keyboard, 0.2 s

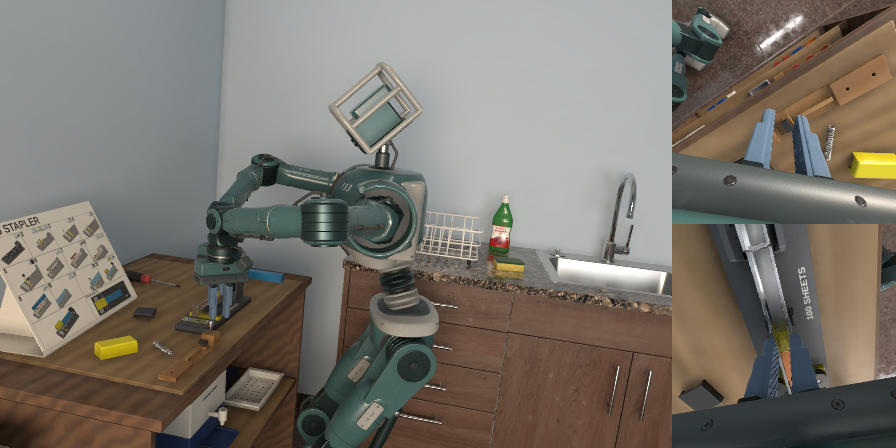R -276 497 1511, 0 100 -1, 97 0 -23, 13. L -220 459 1235, 0 100 0, -85 0 -52, 20. Base. Camera 577, 2 19 98, 100 -9 0

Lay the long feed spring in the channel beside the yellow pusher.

R> d1 r5 w1 z7 L> a7 f1 w1 q1
